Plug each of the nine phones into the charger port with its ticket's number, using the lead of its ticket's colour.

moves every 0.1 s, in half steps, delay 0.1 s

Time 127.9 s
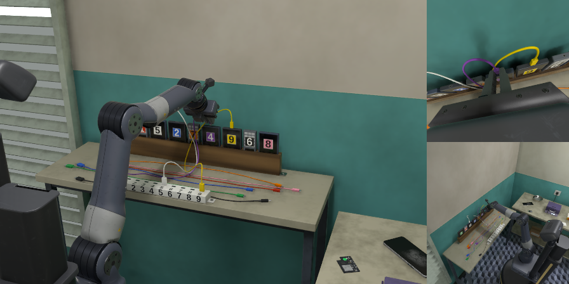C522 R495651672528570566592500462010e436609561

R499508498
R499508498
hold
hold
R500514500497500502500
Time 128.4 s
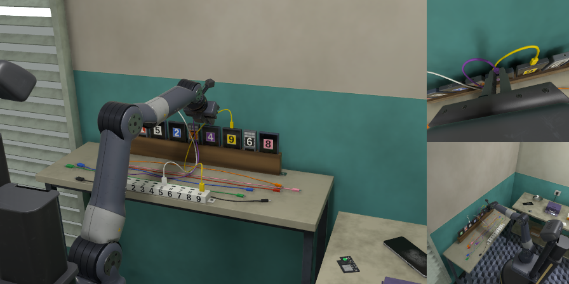C522 R495652672528569567592500462010e436609560

R501522502495500503500
R501530502493500504500
R501538502
R502536503
R504542502490500504500
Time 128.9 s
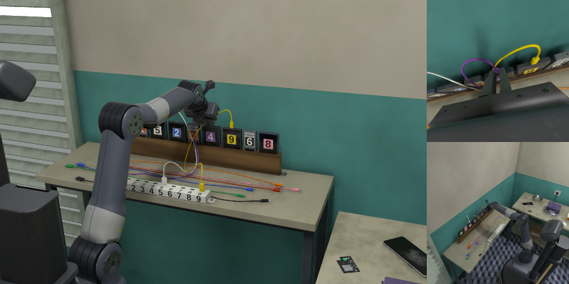C522 R495653673527570566592500462010e436610561

R504544502
R503542501
R502526499493500504500
R500512500495500503500
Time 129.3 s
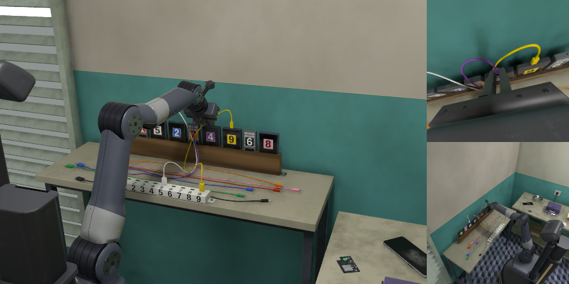C522 R495653672528569567592500462010e436609561

R500502500496500500500
R502498499498500501500
R501496497
hold
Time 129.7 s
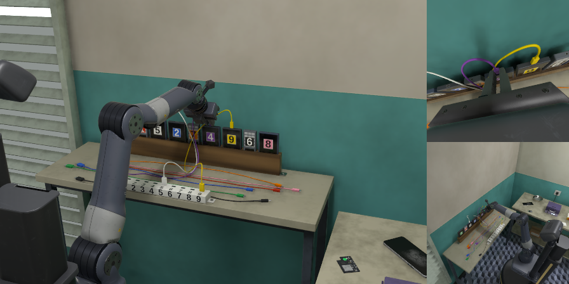C522 R495653673527570566592500462010e436610561

hold
hold
R500498500
R500500500502500499510
R499500498
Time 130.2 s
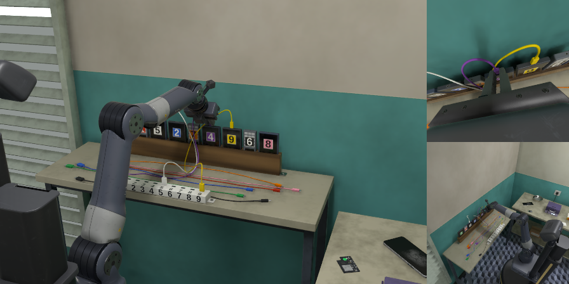C522 R495653673527570566592500462016e436610561

hold
hold
R501498497
R498488492
R495474484
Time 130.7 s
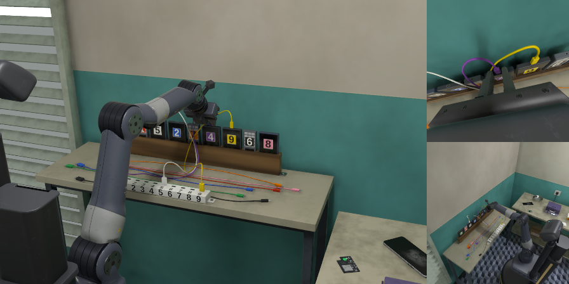C522 R495653672527570566592500462020e436609560

R494450483500508507500
R496428486499518514487
R489420493500520523500
R477420497503518528500
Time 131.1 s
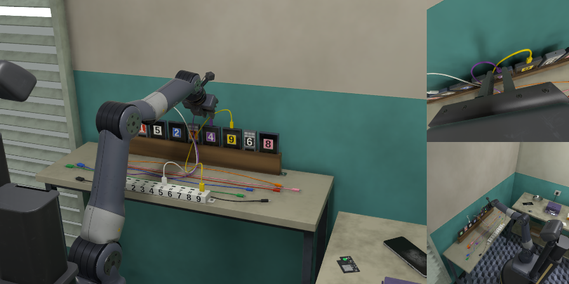C522 R494643670528571564590505456020e435609559

R467430499503518531500
R457444498501516532500
R449458496501516532500
R445466494500516531500
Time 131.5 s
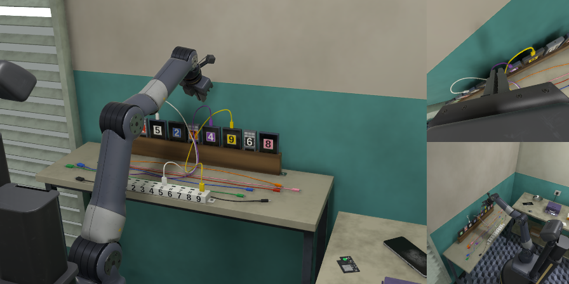C522 R485627669518577562578528443005e436611563

R442478493497516530500
R439488493495516531500
R439492493495516531500
R438498491495518531500
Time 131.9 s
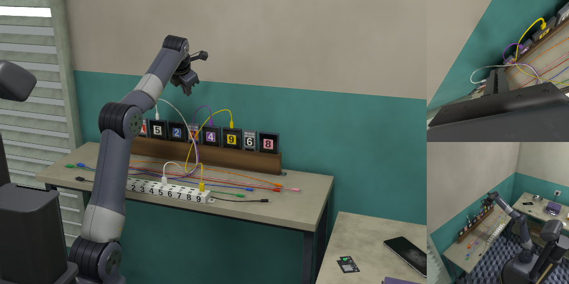C522 R474623668509580559564541435005e435611565

R440504490494518529500
R439508488494518529500
R439514488493518530500
R440518490492520529500
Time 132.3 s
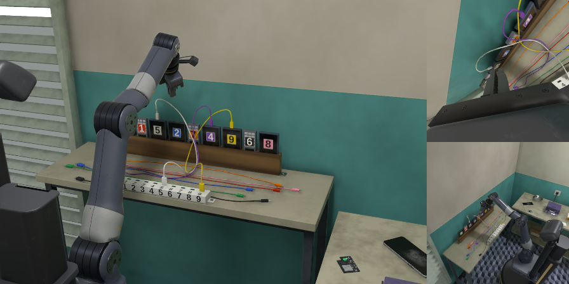C522 R458624666496584555540551424005e431609562

R442522489492520529500
R442524489492520529500
R444528490492520529500
R446534488489520528500
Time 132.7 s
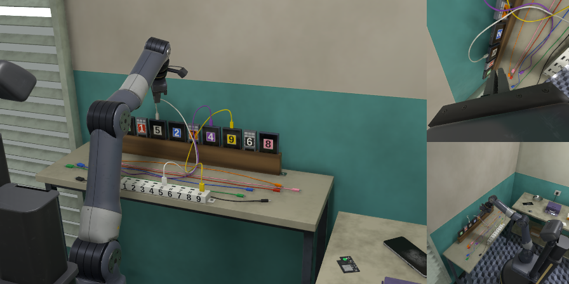C522 R445629664486585551516552416005e427607559

R448536487489518528500
R451540488489518528500
R452542487491520527500
R453548489489520528500
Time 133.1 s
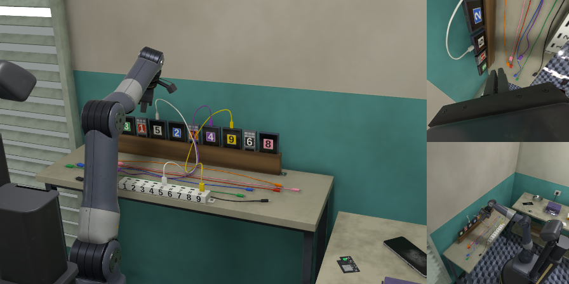C522 R434638662475585546493546412005e425606555

R456550489488520526500
R459554490488518526500
R460558489489518528500
R466562490487518529500
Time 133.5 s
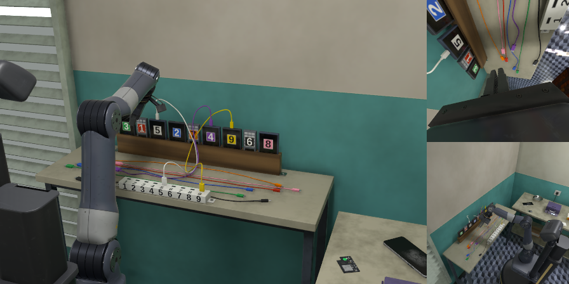C522 R425648660466583544474536411005e424605553

R470568493487518529500
R473574493487518529500
R479580492489518528500
R485584495488518526500
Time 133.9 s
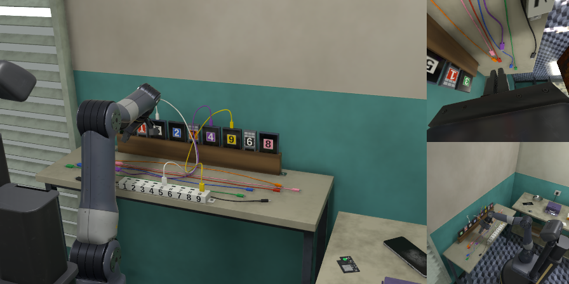C522 R417666659452578541453517413005e424605555

R492586498489516523500
R496582500490514522500
R498562501493512516500
R500536500497508507500
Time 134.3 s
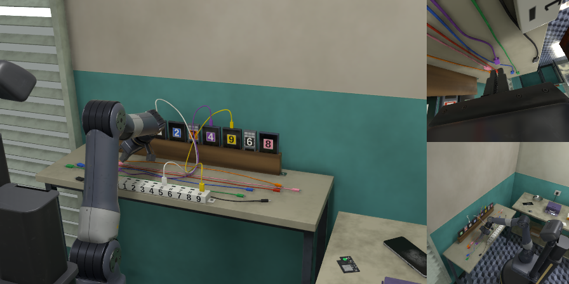C522 R415684659444572541441501419005e427608561

R500516500
R501504497501500502500
hold
hold
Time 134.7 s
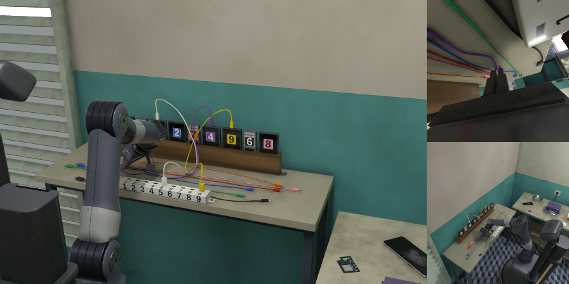C522 R415688659443571543440500420005e427608562

R500498500
hold
R500498500500500500516
hold
hold
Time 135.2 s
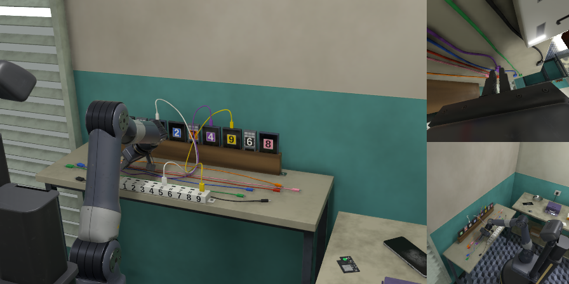C522 R415687659443571543440500420018e427608562

R501500497
R496500500
R488500507
R478504518
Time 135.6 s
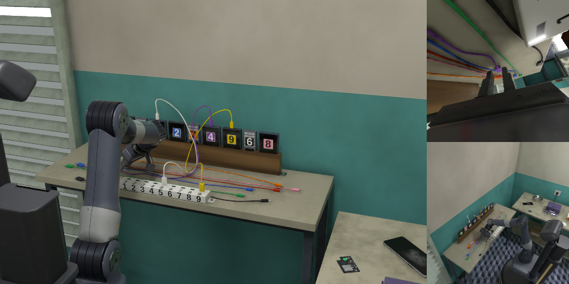C522 R414688660443571542440500420021e427609563

R467506527500502500500
R466508525
R479512515
R491514505
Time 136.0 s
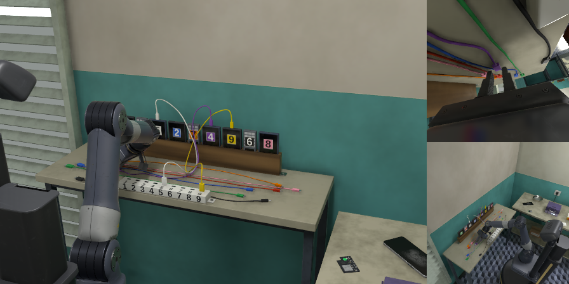C522 R408689665444571543439499421021e425610566

R498514501
R500512500
hold
R501506497499500498500
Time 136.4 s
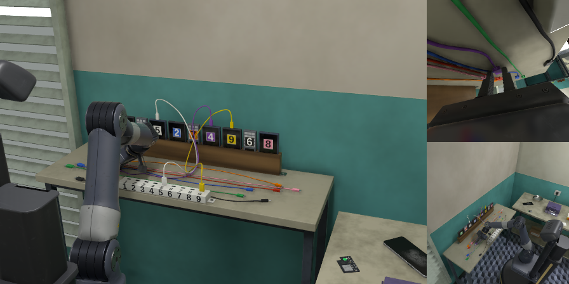C522 R408692666444570543439500421021e425611568

R501506497499500498479
hold
hold
R498504497
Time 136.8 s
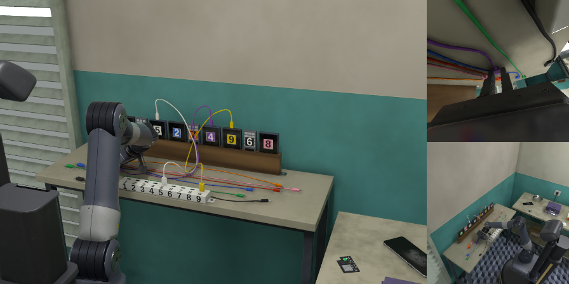C522 R408692666444571544439501421015e425611567

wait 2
R498492497
R498476497
R499446498502498499500
R501424497502496496500
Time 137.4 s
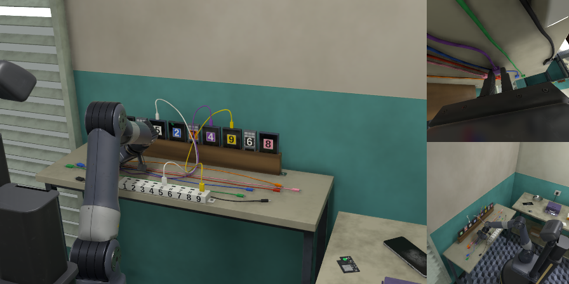C522 R407688666444571543439500421015e425609565

R503414493505490490500
R506418491508482483500
R512434485511480479500
R516454481510480475500
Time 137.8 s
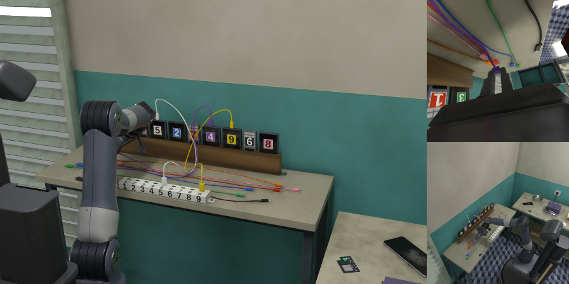C522 R408671664447574541447510415015e423607559

R520466479512480474500
R521470478511480472500
R522472475509482473500
R524474474509482473500
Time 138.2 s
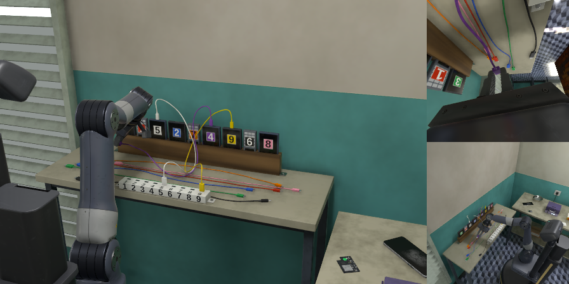C522 R413663660457581541464526410015e422605553

R527476472511482472500
R529476471511482472500
R529474471508482471500
R529476471508482471500
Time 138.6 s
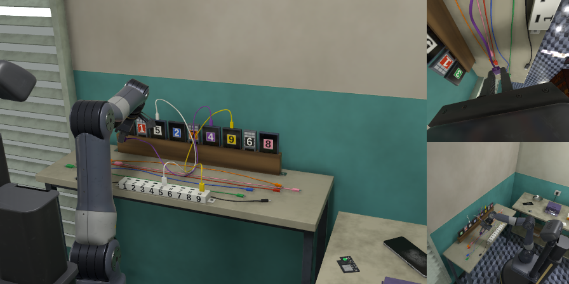C522 R418658654469585542484539409015e420603545

R531478470508480471500
R532478468508480471500
R532478468507482473500
R530480468507482473500
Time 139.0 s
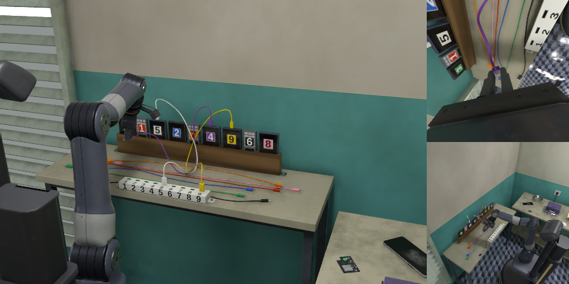C522 R425653647482588544506546411015e419602538

R530484468506480471500
R530486468504480472500
R531488470504482472500
R531492470504482472500
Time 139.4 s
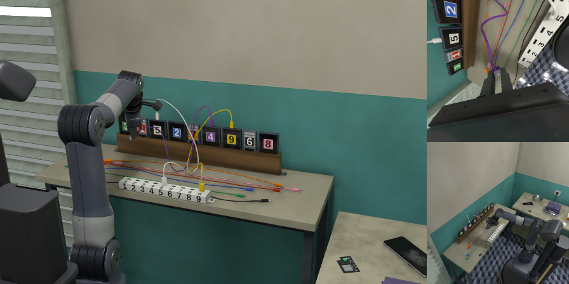C522 R432650640494589546529546416015e418601530

R530494468504480472500
R528498469503480470500
R527504472503482470500
R527510472503482470500
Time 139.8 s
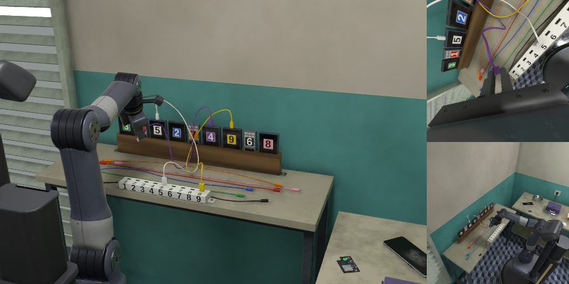C522 R438649634507587548550539423015e416601522

R524516471501480471500
R523524472501480471500
R522532475501480471500
R519538477502482473500
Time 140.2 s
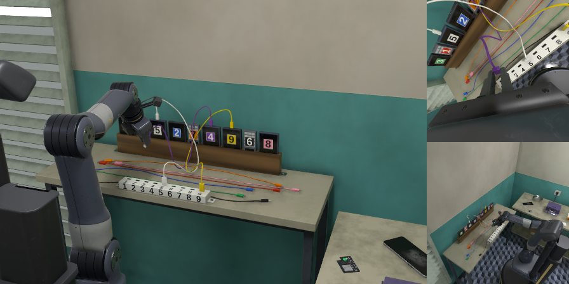C522 R443653628519584552569526432015e414602514

R516548481502480473500
R513558483502478473500
R511566487502478473500
R508572490503478475500
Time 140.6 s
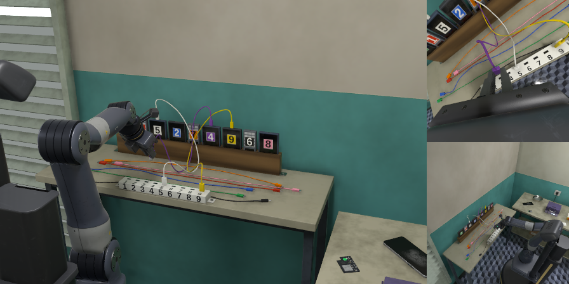C522 R446665624527578556582511445015e413603510

R505566497505476481500
R503558501507478484500
R502538503508486490500
R502520503506490494500
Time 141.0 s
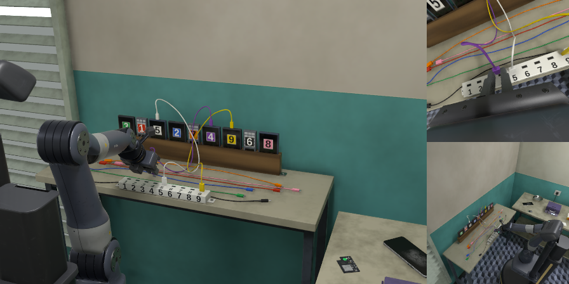C522 R447679623528571564591500459015e413603511

R501506502
hold
hold
hold
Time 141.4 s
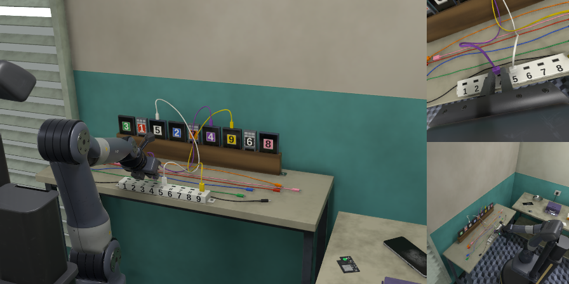C522 R447680624527570566592500462015e413602511

hold
hold
R501500502
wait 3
R501506497
R500512496
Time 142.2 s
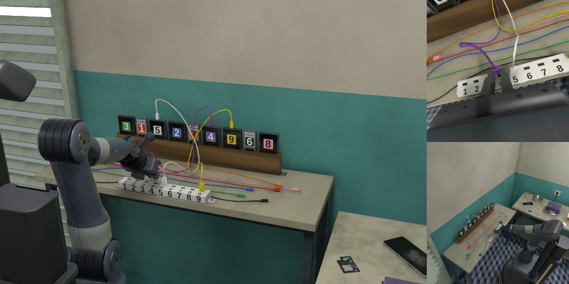C522 R447680624527570566592500462015e413602512

R500514496498498501500
R501512497
R502510499
R502508499
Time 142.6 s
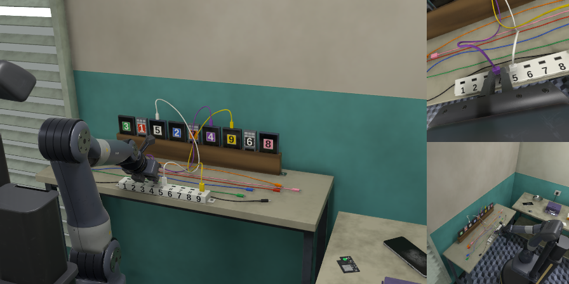C522 R447683624527570566593500463015e413602513

hold
R502508499498502501500
hold
hold
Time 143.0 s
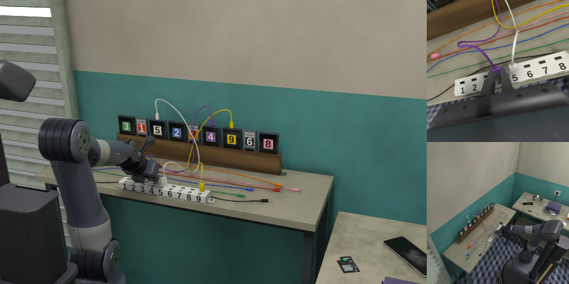C522 R447683624527569567593500462015e413602512

R502510499496492500500
R503512501494488501500
R503512501494504501500
R502512499496520500500
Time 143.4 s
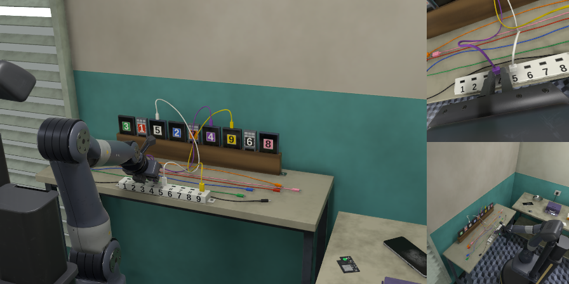C522 R447683624524570567594500466015e413602513

R501518502494514501500
R501524502490496504500
R501532502489490505500
R503538501487496506500
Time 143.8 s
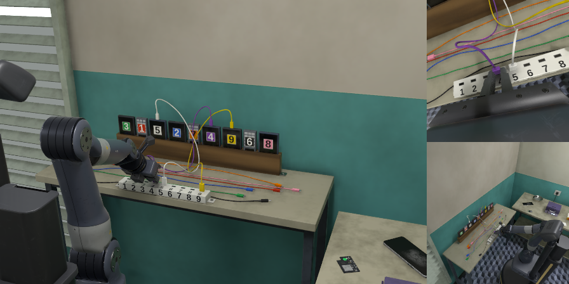C522 R447684624527572564592500462015e414602515

R503538501492500502500
R502534499500500500500
R502532499503500501500
R501530497503500501500
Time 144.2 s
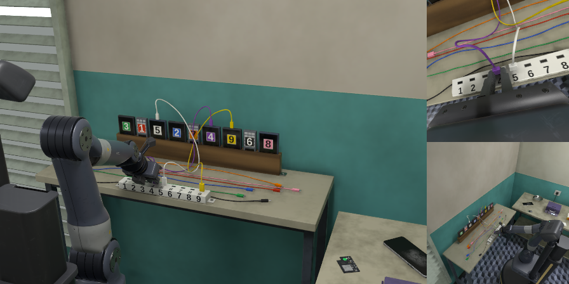C522 R447685624527569567593500463015e414602514

R502520499
R500508500490500504500
R500500500
R502496499
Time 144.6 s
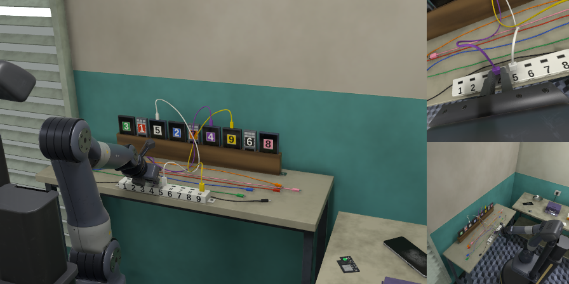C522 R447685624527569567593500463015e414602514

hold
hold
hold
R501498497500502500510
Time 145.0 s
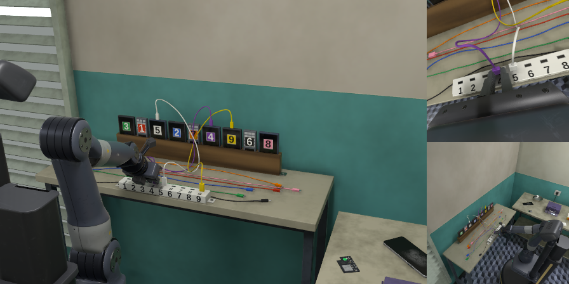C522 R447685624526570566593501463015e414602514

R501498497502502499508
hold
R500500500
R500498500
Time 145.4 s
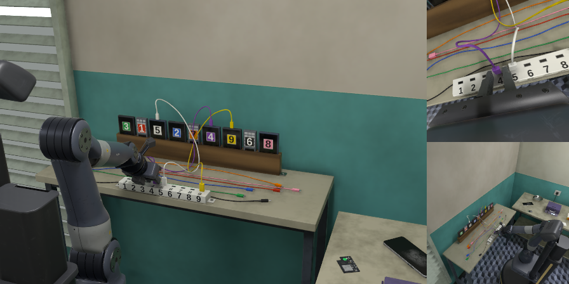C522 R447684624527570566592500462023e414602513

R499490494
R496476486497498499523
R493450485492492495500
R494428487487488494500
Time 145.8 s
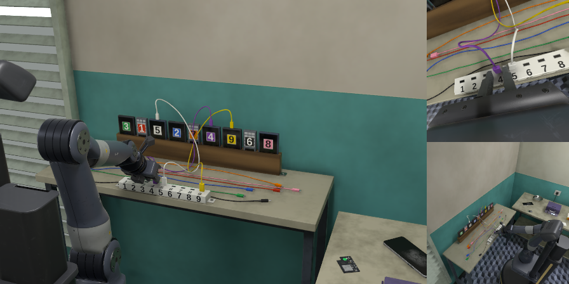C522 R447682622527570566593500463027e413603511

R505418492480484491500
R515422498477480489500
R526430500474480488500
R534436498473480486500
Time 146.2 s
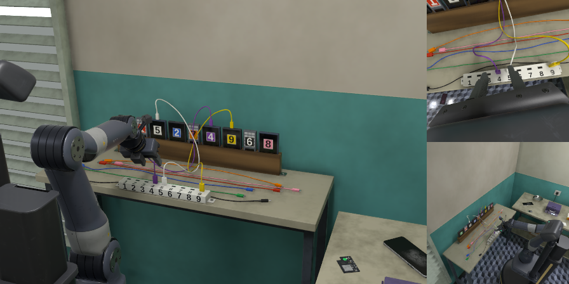C522 R448663620524578558596487477046e411603507

R538446498473482486500
R543452497473482486500
R545460496474482485500
R546464495474482485500
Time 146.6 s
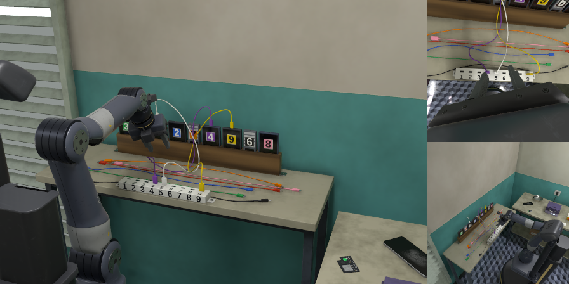C522 R457651619525586544597474495046e413602516

R546470495474482485500
R551476495474482485500
R551480495474480485500
R552482494473480486500
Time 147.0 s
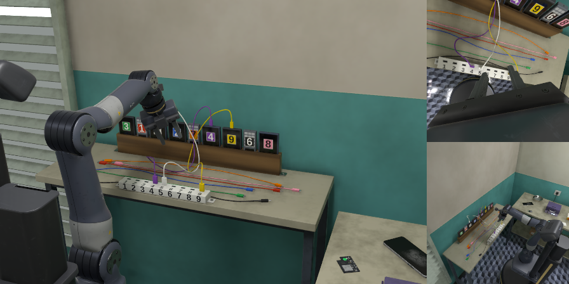C522 R467645618530591530592465515046e416601525

R551486492474482488500
R554490493474482485500
R551496492474480485500
R553500491474480488500
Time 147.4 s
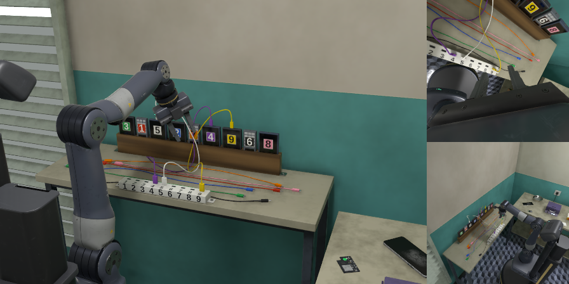C522 R477642617535592518586461533046e419601532

R553504491474482488500
R551508492473482486500
R551512492474480488500
R551516492474480488500
